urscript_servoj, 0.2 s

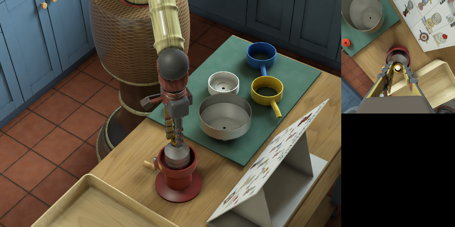R joints 36 40 18 62 0 60 -102, 630 -435 224, -1 0 -100, 91 -41 -1, 29. Torso joints 246. Camera 1427 -1200 1444, -51 48 -71, 71 70 -4
servoj([0.6280, 0.7066, 0.3145, 1.0781, -0.0009, 1.0435, -1.7744])
rq_move(199)
set_torso([0.246])

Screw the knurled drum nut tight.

servoj([0.6276, 0.7058, 0.3140, 1.0783, -0.0003, 1.0463, -1.7394])
rq_move(255)
